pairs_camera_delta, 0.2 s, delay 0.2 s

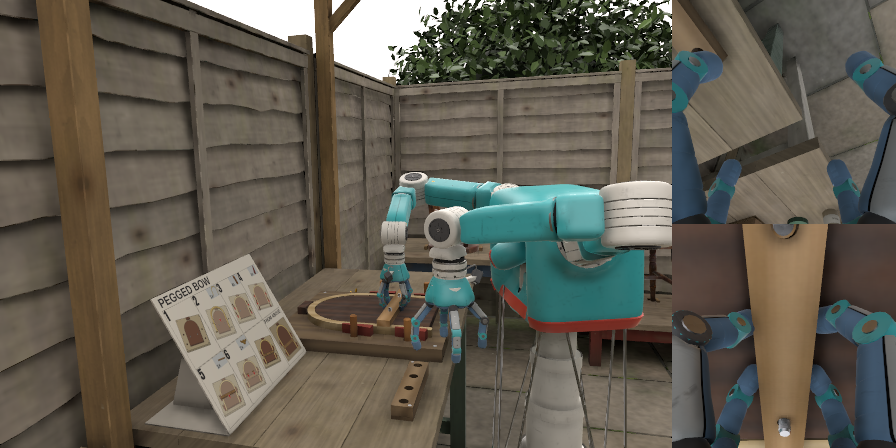R 174 237 1598, 3 99 15, -46 -12 88, 46, tips 0 -29 122, 31 0 123, 0 30 123, -30 0 122. L 206 216 985, 3 99 16, 100 -3 -3, 102, tips 0 58 123, 57 0 123, 0 -58 123, -58 0 123. Base. Camera 557, -4 -99 -15

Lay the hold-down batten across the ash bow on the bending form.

R: position x=+1 y=+0 z=+1 rotation rx=-0.2 ry=-0.3 rz=-0.4 grip=+6 thumb thumb_x=+0 thumb_y=-3 thumb_z=+0 index index_x=+4 index_y=+0 index_z=+0 middle middle_x=+0 middle_y=+4 middle_z=+0 ring ring_x=-2 ring_y=+0 ring_z=+0 | L: position x=+0 y=+0 z=+0 grip=+1 thumb thumb_x=+0 thumb_y=+0 thumb_z=+0 index index_x=+0 index_y=+0 index_z=+0 middle middle_x=+0 middle_y=+0 middle_z=+0 ring ring_x=+0 ring_y=+0 ring_z=+0 | base forward=+0 left=+0 turn_left=+0.0
